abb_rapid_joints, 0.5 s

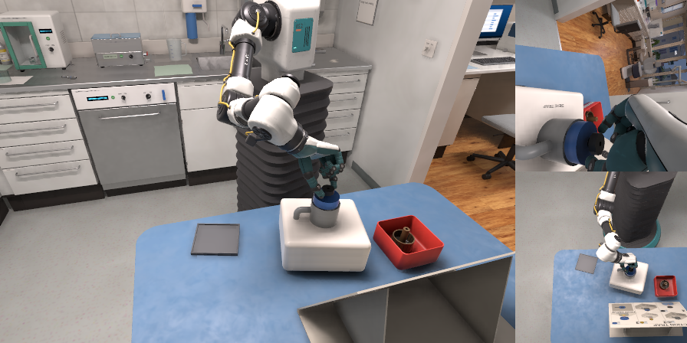R joints 40 32 81 74 -98 -102, 573 -331 194, 54 10 -84, -19 98 0, 21, tips 15 22 124, 15 72 125, 7 43 74, -10 40 66, -21 39 59. Torso joints 452. Base. Camera 969 -798 623, -69 47 -55, 55 83 2
MoveAbsJ [39.8,32.2,80.6,73.5,-98.3,-102.0], vmax, fine, tool0;
g_MoveTo 20.6;
Set_thumb [14.9,22.1,124.0];
Set_index [15.0,72.0,124.9];
Set_middle [6.6,43.4,74.2];
Set_ring [-10.0,40.3,65.8];
Set_little [-21.1,39.3,59.4];
Set_torso [452.0];
Set_base [0.0,0.0,0.0];

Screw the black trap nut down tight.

MoveAbsJ [50.1,29.2,64.1,72.7,-110.9,-119.8], vmax, fine, tool0;
g_MoveTo 20.4;
Set_thumb [14.2,21.7,124.0];
Set_index [14.9,71.8,124.9];
Set_middle [6.6,43.5,74.4];
Set_ring [-10.0,40.3,65.9];
Set_little [-20.7,39.3,59.4];
